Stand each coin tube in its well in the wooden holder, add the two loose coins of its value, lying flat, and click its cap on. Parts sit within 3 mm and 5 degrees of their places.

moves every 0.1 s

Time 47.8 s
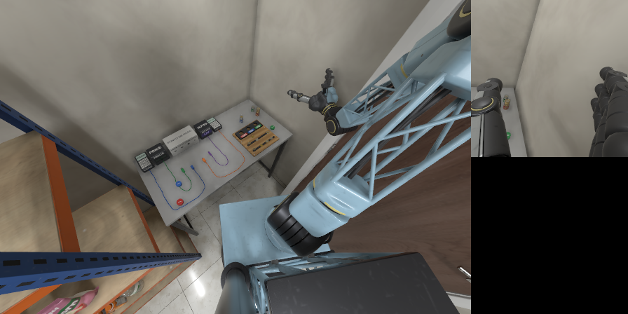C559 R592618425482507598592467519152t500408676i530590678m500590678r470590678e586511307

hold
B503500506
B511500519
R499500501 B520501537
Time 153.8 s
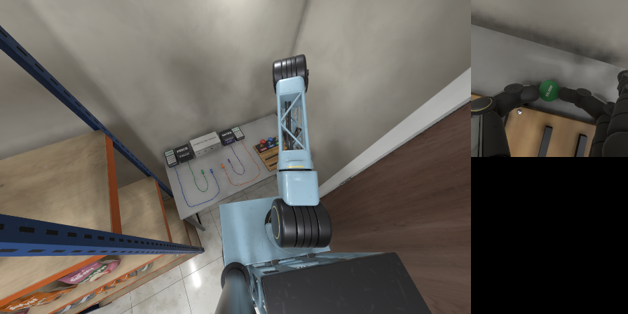C559 R615748432540587528562496422026t500474658i530611668m500523660r470610669e549583388

R482469507500488501500t500505498i500492505m500492497r500498501
R470469511500481501500i500492505
R461474515500476501500i500492505r500502498
R455481516500475500500i500493504
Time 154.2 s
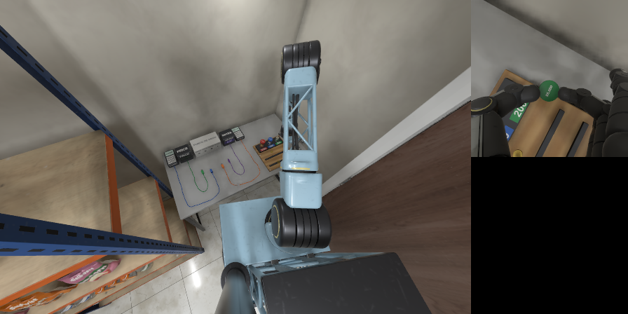C559 R601737437531587538581496442026t500474658i530602674m500523660r470603673e553569382

R455486516500477500500
R460492515500481501500e503489494
R467497513500486501500
R476502509501492501500
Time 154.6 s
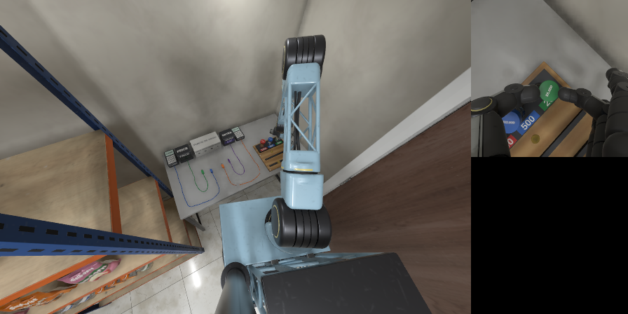C559 R586734443521587544593496463026t500474658i530599675m500523660r470602674e552564379

R486506505
R494507502
hold
hold
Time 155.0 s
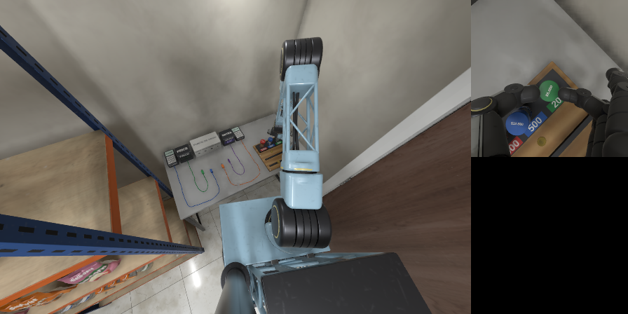C559 R583736444520587545593497464026t500474658i530599675m500523660r470602674e551566380

hold
R501501499
R501503499
R500504499
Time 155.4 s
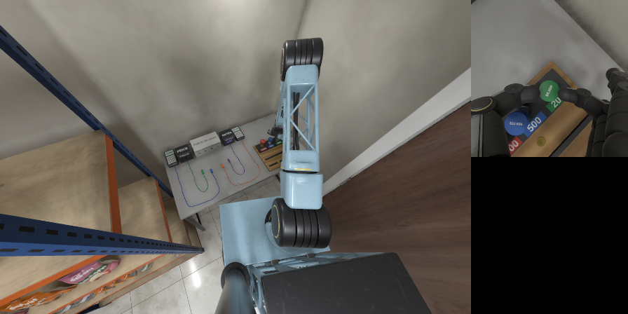C559 R584736443520587545593497464026t500474658i530599675m500523660r470602674e552567381

R500504500
R500504500
R500504500
R500503500
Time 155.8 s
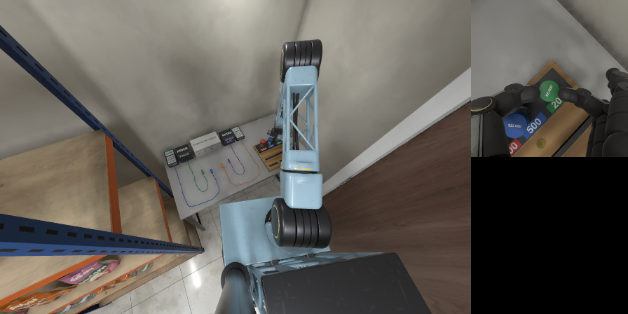C559 R584738443520587545593497464026t500474658i530599675m500523660r470602674e552568381

R500502500
hold
hold
hold
R500505499t500508496i500500499m500487494r500508495
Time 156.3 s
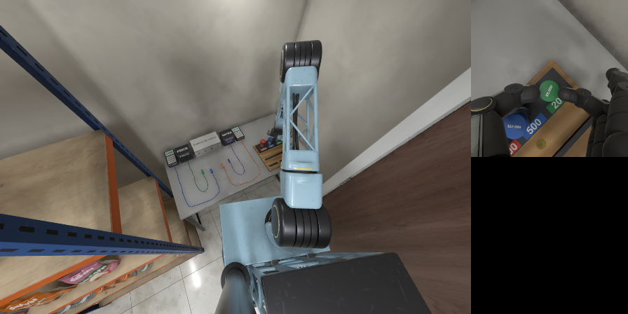C559 R584739444520587545593497464026t500474658i530599675m500523660r470602674e552569382

R500509499t500513494m500481490
R500511499i500499500m500480490r500506496
R499512499i500498501
R500512499i500497502
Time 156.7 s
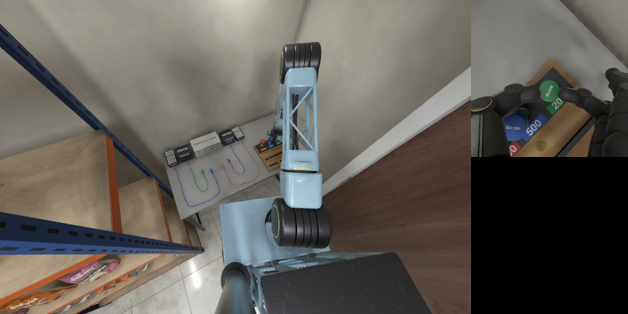C559 R584740444520587545593497464027t500474657i530597675m500524659r470606672e552570383

Rr500502499
hold
hold
R500506499t500507498m500489497r500499500
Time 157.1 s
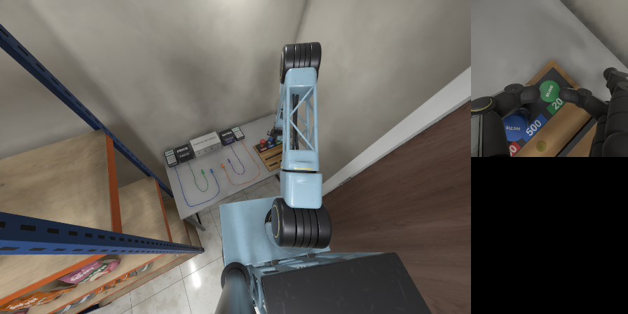C559 R584740444520587545593497464027t500474657i530595676m500524659r470608670e553570383

R500501499t500500501i500501500m500499500r500498501
R500498499t500499500m500501500
R500496499r500497502
R500496500t500498500
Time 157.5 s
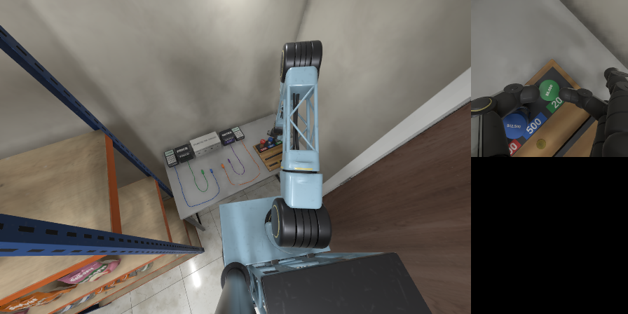C559 R584739443520587545593497464028t500473657i530596676m500524659r470605672e552569382

R500494500t500497500i500506496m500503500r500504498
R498489500t500493500i500514492m500507501r500513491
R496480500t500491501i500516490m500510502r500512492
R493469500t500488507i500516490m500512507r500510493
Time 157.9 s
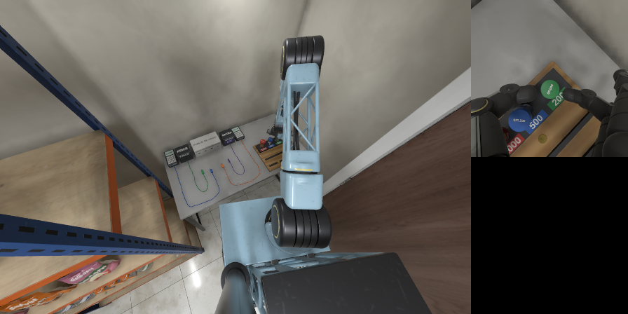C559 R583733443520587545593497464042t500466658i530610668m500532660r470615665e551565380

R490461500500500501500t500488512i500515489m500511511r500508494
R487456500501500502500t500489515i500512491m500508513r500506495
R487455501m500507511r500506495
R488459501501500501500i500504497r500505496
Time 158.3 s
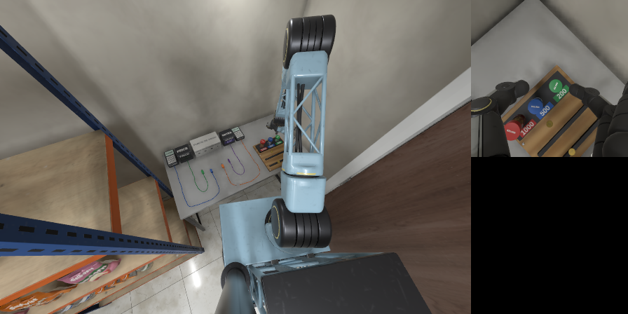C559 R577715443519587546593499464067t500454673i530623658m500544675r470622660e548551371

R489466500t500499502
R493475500m500501501r500502498
R495482501
R498490501
